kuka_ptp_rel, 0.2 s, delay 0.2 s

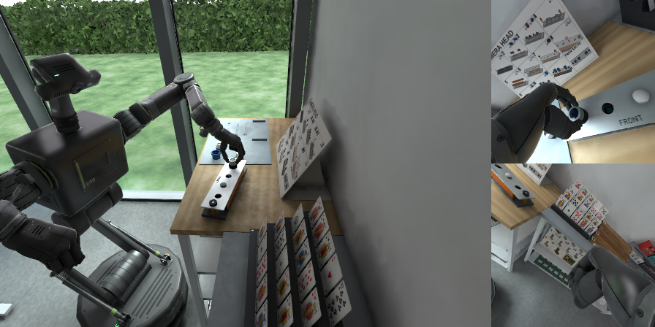R joints 121 93 -78 137 -82 80 -152, 343 -307 167, 0 0 -100, 94 33 0, 0, tips 21 44 80, 17 48 125, 6 43 74, -10 40 66, -22 39 59. L joints 138 66 -125 124 67 -73 77, 479 306 89, -1 0 -100, -96 -30 1, 24, tips 15 -28 124, 23 -67 125, 6 -66 125, -10 -41 57, -22 -41 52. Torso joints 182. Base. Camera 837 -506 654, -29 78 -55, 94 33 -3

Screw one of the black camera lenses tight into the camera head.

L: PTP_REL {A1 -2.08, A2 1.92, A3 1.91, A4 -5.28, A5 14.34, A6 5.68, A7 -28.39}
L: GRIP(8.9)
L: SET_thumb({thumb_x -0.2, thumb_y 1.0, thumb_z 1.0})
L: SET_index({index_x -0.1, index_y -1.0, index_z 0.5})
L: SET_ring({ring_x -0.1, ring_y -1.2, ring_z -0.7})
